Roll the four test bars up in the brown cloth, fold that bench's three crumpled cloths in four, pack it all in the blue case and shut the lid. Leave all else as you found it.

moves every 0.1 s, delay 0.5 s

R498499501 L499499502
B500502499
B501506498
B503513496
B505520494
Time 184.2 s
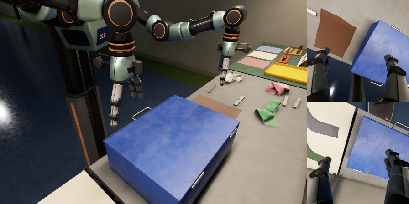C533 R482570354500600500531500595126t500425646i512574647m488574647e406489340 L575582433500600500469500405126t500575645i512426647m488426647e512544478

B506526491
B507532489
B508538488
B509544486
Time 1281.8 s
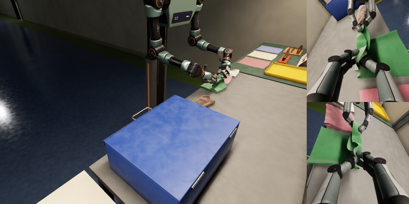C533 R606642538576555534563449441000t500495646i512503647m488502646e503596572 L626642558466550420437551559000t500507646i512496646m488496648e588596657

hold
R497499500 L500499503
R495501502500499499500 L497501506500500499500
R494504504500499498500 L495504508500500498500
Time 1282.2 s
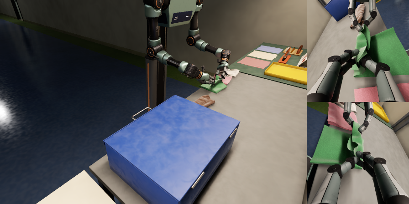C533 R604644540577554533562447442000t500495646i512503647m488502646e502596573 L625644559467549419438553558000t500507646i512496646m488496648e587596658

R493506505499499498500 L494506510
R493506505499499498500 L495506510499500499500
R493506506500499498500 L495505510499500499500
R493506506500499498500 L494506510499499498500
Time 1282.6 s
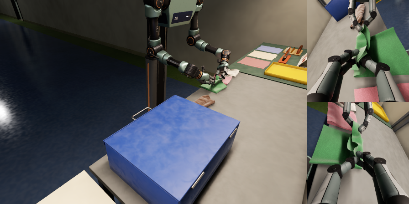C533 R604644540577554533562447442000t500495646i512503647m488502646e502596573 L624644560467549419438553558000t500507646i512496646m488496648e586596659

R493506505500499498500 L494506510
R493506505500499498500 L494506510499500499500
R493506505500499498500 L494506510499500499500
R494505505 L495505509499500499500
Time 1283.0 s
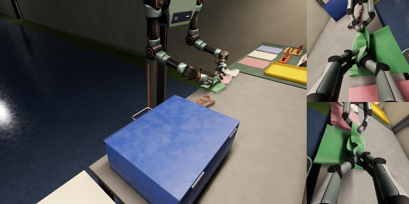C533 R602647543578551535561445443000t500495646i512503647m488502646e500596574 L622647563468549419439555557000t500507646i512496646m488496648e584596661

R495503503499500499500 L497503507
R497500501 L498500504500500499500
hold
L500498502
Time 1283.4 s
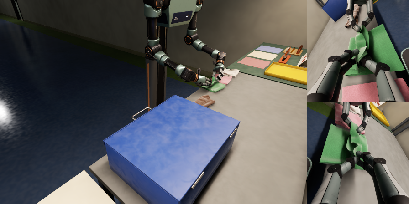C533 R600650545579549536560444444000t500495646i512502647m488502646e498596575 L620650566469548418440556556000t500507646i512496646m488496648e582595664

hold
R498497499 L500497502
R498495499500500500500 L500494502
R497494500 L499494503
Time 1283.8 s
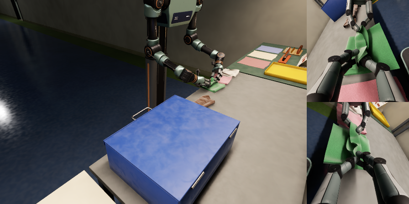C533 R600651546580548536560443444000t500495646i512502647m488502646e498596575 L619651567469548418440557556000t500507646i512496646m488496648e581595665

R497495500499500499500 L499495503
R496498501 L498498504499500499500
R495501502499500499500 L497501505
R494503503498500499500 L496503506499500498500
R494503503498500498500 L496503506499500498500
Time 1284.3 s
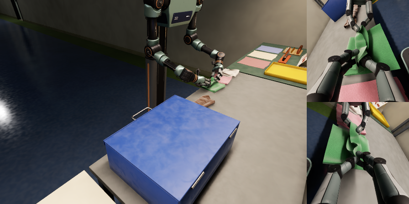C533 R600650546580548536560443444000t500495646i512502647m488502646e498596575 L619650567469548418440557556000t500507646i512496646m488496648e581595665

R495502502 L497502505
hold
hold
L499499502
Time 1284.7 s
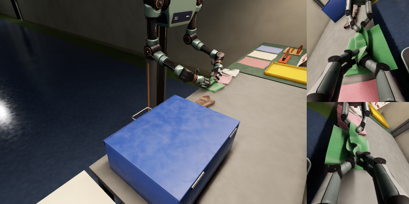C533 R599651547580548536559441445000t500495646i512502647m488502646e497595576 L618651568470547417441559555000t500507646i512496646m488496648e580595666

hold
R497499500t500528481i500478487m500480488 Lt500473482i500520488m500523486
Rt500511491i500494494m500495495 L499498503t500488492i500506495m500508493
R497498501t500491498i500512498m500512499 Lt500507498i500489499m500490498
Rt500484499i500518499m500518500 L499498503t500515500i500484500m500483499
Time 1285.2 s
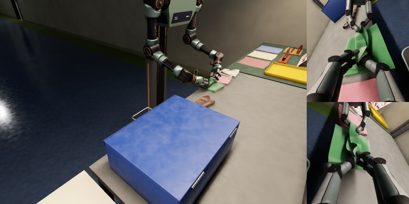C533 R598651547581547536559440445000t500495646i512502647m488502646e496595576 L617652569470547417442560555000t500507646i512496646m488496648e580595667

R497498501t500482501i500519501m500518501 L499498503t500517501i500482501m500482499
R498498501t500488501i500512501m500512501 L498497502t500511502i500489502m500488501
R498498502t500496501i500505501m500504501 Lt500503501i500496501m500496501
R498498502i500501500 L498498501
Ri500499500m500499500 Lt500499500m500501500
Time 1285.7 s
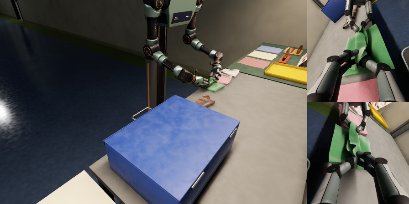C533 R598651548581547536559440446000t500492644i512507645m488508645e495595577 L617651569470547417442560555000t500509644i512492645m488492646e579595667

R499498501i500499500 L498498502
R498498501
R498498501 L498498501
hold
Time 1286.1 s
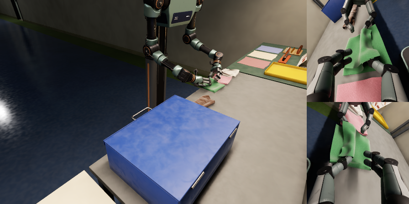C533 R597651548581547535559440446028t500477645i512522647m488522647e495595577 L617651570470547417442560555027t500523646i512478647m488478647e579595668

L498499501
hold
hold
hold
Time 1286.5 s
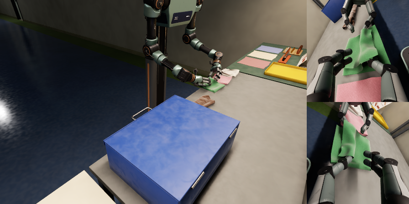C533 R597651548581547535559440446026t500478646i512521647m488521647e494595578 L616651570470547417442560555026t500522646i512479647m488479647e579594668

hold
hold
L499499499
R498499500
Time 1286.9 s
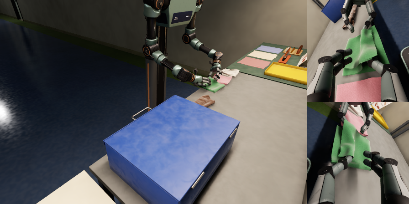C533 R597650548581547535559440446026t500478646i512521647m488521647e494595578 L616650570470547417442560555026t500522646i512479647m488479647e578594669

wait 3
R494496499 L500496506
R489493497 L501492511
R487492496 L501491513
R487492496 L501491513
R487492496 L501491514499500500500
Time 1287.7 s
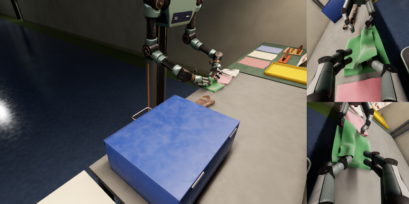C533 R596650548581547535559440446026t500478646i512521647m488521647e494595578 L616650570470547417442560555026t500522646i512479647m488479647e578594668

R487492496 L502490513
R486492496 L502491513
R487492496 L501491513
R487493496 L501491513
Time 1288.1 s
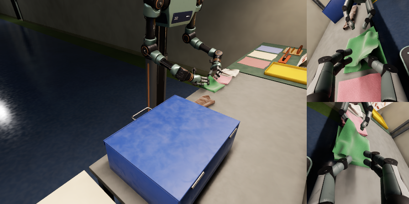C533 R593648547581547535559440446026t500478646i512521647m488521647e489595577 L617648574470547417442560555026t500522646i512479647m488479647e579593674

R488493496 L501492512
R492495497 L501494507
hold
L499499500
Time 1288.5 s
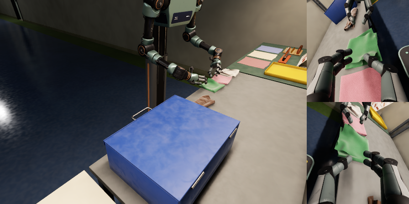C533 R587645545581547535559440446026t500478646i512521647m488521647e484594576 L618644580470547417442560555026t500522646i512479647m488479647e581590681

hold
L498500501500499499500t500504500i500496500m500496500
L492503504498498494500t500512500i500488500m500488500
L486506507495497490500t500514500i500486500m500486500
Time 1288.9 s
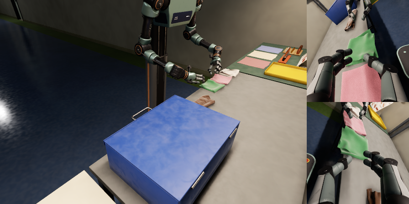C533 R583643544581547535559440446026t500478646i512521647m488521647e480594574 L618641583470547417442560555026t500522646i512479647m488479647e582588685

L482508508493496487500
L482508508493495487500m500494500
R499499500 L481509507493495487500
L483510506493496487500t500501500
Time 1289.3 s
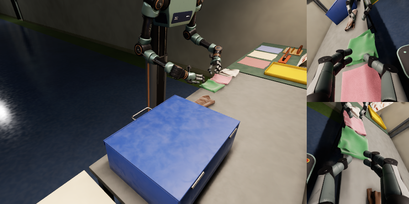C533 R584643543581547535559440446026t500478646i512521647m488521647e480594574 L618642584471547416442561554029t500524646i512477647m488477647e580588686

L484513503493495487500
L487514499493495488500
L488517496493495488500
L488519493492494488500
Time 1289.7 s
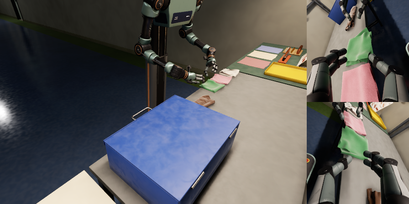C533 R583643544581547535559440446026t500478646i512521647m488521647e480594574 L611645587485543411451575544054t500536646i512465647m488465647e568585689

L488519491492494488500
L489519492493494488500
L489519492493494488500
L490518492493495488500
